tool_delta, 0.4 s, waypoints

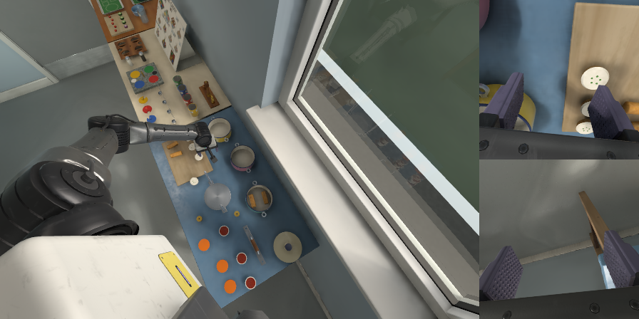R -249 835 -446, 0 100 0, -32 0 95, 94. L -160 886 394, 0 100 0, -95 0 -31, 75. Base. Head 46 69. Camera 977, 0 93 36, 100 0 0

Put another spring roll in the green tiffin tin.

R500500500 L456658518500500497500 B500500500
